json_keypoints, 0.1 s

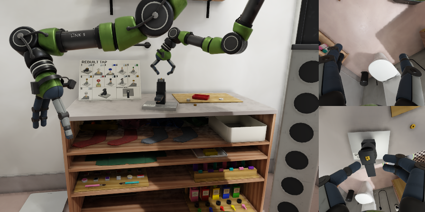R 624 -205 196, -1 0 -100, -87 -49 1, 45, tips 0 -32 129, 12 31 131, -12 30 131. L 443 593 129, 0 0 -100, -100 0 0, 126, tips 0 75 145, 12 -74 147, -12 -74 147. Base. Camera -142 906 344, 56 -79 -24, -81 -58 1
{"right": {"points": [624.5, -204.8, 316.3, 651.9, -188.9, 196.1, 595.2, -220.9, 196.5], "thumb": [0.0, -31.8, 129.3], "index": [11.5, 30.7, 130.7], "middle": [-11.5, 30.2, 130.6]}, "left": {"points": [442.9, 593.5, 248.8, 369.6, 593.3, 129.0, 515.7, 593.3, 128.7], "thumb": [0.0, 75.2, 145.4], "index": [11.5, -74.1, 146.5], "middle": [-11.5, -74.1, 146.5]}, "base": [0.0, 0.0, 0.000]}

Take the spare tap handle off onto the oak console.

{"right": {"points": [632.0, -196.3, 303.6, 661.6, -181.6, 183.7, 603.0, -210.1, 183.5], "thumb": [0.0, -31.8, 129.2], "index": [11.5, 30.8, 130.6], "middle": [-11.5, 30.0, 130.9]}, "left": {"points": [442.9, 593.4, 248.9, 369.6, 593.1, 129.0, 515.7, 593.2, 128.8]}, "base": [-0.2, 0.1, 0.000]}
